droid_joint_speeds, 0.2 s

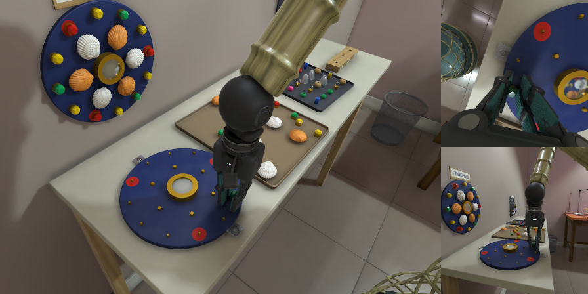R joints 125 0 32 100 -45 -38 -23, 709 52 37, 0 1 -100, 99 -17 0, 18. Torso joints 626. Base. Camera 630 418 523, 21 -70 -69, -93 -35 6

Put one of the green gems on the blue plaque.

[-0.18, -0.08, -0.09, -0.09, -0.04, 0.12, 0.01, 1.00, -0.001, 0.000, 0.000, 0.00]
